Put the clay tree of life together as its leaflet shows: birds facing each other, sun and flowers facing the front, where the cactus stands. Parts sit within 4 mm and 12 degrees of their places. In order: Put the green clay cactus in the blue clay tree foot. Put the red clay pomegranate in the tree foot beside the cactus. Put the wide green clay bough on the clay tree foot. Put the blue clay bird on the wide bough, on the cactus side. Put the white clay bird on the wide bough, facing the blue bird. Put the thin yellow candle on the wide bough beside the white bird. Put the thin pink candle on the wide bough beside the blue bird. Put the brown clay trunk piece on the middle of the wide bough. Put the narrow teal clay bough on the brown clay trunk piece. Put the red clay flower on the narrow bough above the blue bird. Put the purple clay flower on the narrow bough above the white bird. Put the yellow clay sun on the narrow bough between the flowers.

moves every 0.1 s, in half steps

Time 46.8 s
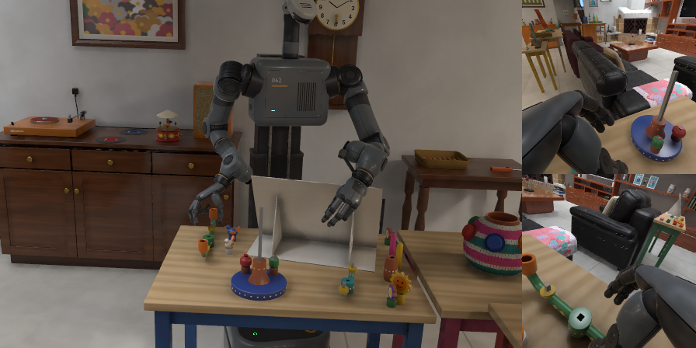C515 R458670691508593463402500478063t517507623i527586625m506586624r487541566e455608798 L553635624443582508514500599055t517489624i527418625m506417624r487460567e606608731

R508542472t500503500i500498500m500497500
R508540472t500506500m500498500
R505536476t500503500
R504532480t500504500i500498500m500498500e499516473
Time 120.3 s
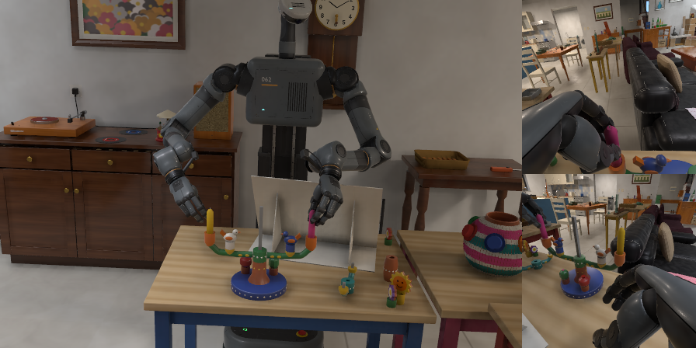C515 R457650656557582504508499400039t517519624i526575625m506575625r487540567e418606767 L540632608456586475466510593010t517466623i525438625m506441625r486458556e604609717

L500510500
L500512500
L500512500
L500508500
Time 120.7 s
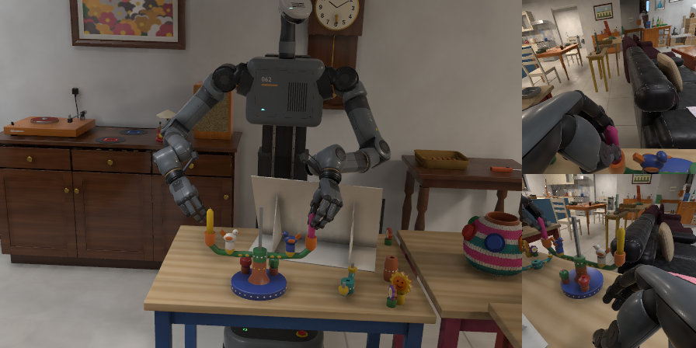C515 R457650656557582504508499400039t517519624i526575625m506575625r487540567e418606767 L540634608456586475466510593010t517466623i525438625m506441625r486458556e603609718

hold
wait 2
Lt502484495i499510497m500509496
Lt501500500i500501500m500501500
Lt500501500i500499500m500499500
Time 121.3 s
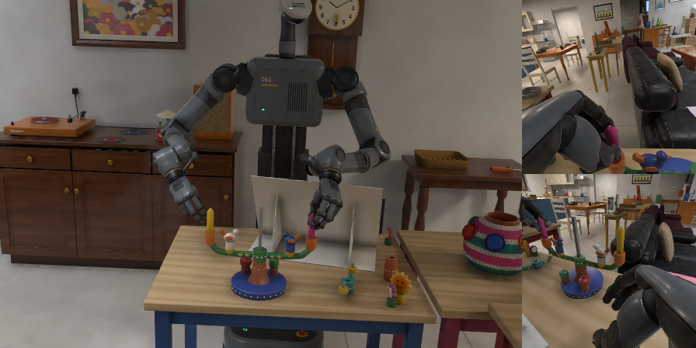C515 R457650656557582504508499400039t517519624i526575625m506575625r487540567e418606767 L540634608456586475466510593011t517467623i525438625m506441625r486458556e603609718

Lt500501500i500498500m500498500
Lt500501500i500498500m500497500
Lt500502500i500498500m500497500
Lt500508500i501493500m500490500r500501504
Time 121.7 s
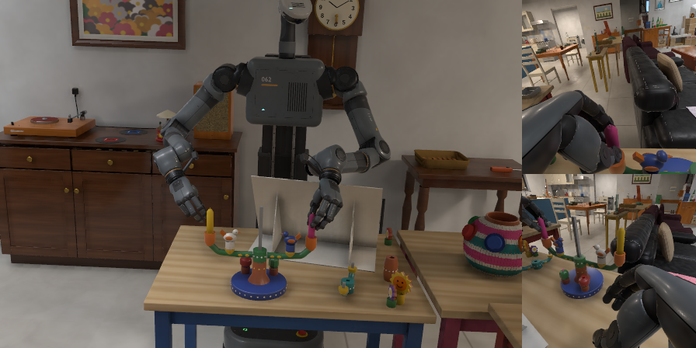C515 R457650656557582504508499400039t517519624i526575625m506575625r487540567e418606767 L540634608456586475466510593016t517469623i525435625m506438625r486458556e603609718

Lr500502506
Li500496499m500494499r500503507
Lt499502500r500501506
Li500501500r500500505
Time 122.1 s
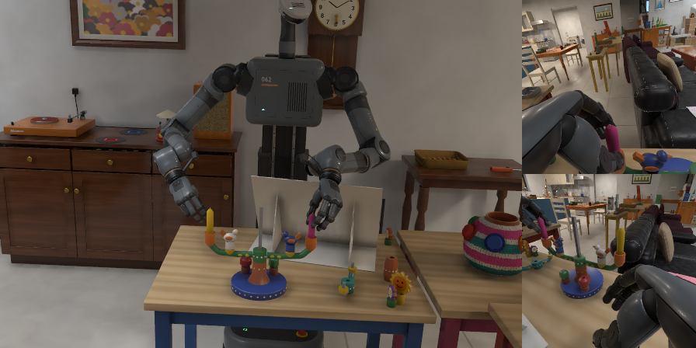C515 R457650656557582504508499400039t517519624i526575625m506575625r487540567e418606767 L540635608456586475466510593030t517476623i526430624m506430624r487460563e603609718

hold
hold
Lm500500501
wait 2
R502502504501512493500 L510488504
